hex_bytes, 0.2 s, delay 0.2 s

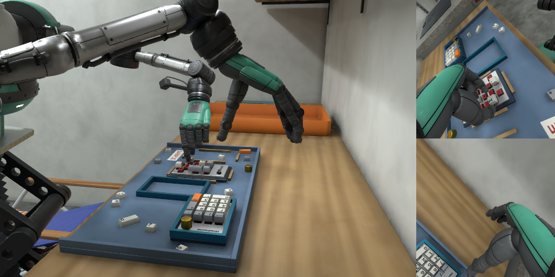R 81 152 580, 0 100 0, 100 0 5, 96, tips 15 -12 123, 21 106 124, 4 106 125, -13 107 122, -28 104 102. L -49 287 900, 1 100 3, 18 -3 98, 15, tips 15 -26 124, 15 -69 126, 7 -42 71, -10 -39 63, -21 -39 58. Base. Camera 347, 0 27 96, 100 1 0

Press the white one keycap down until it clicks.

8008008008008008000008008008008008008008008008008008008008008008007F486B81F7AD7F8801D8F8008008008008008008008008008007F380E800800800800800800
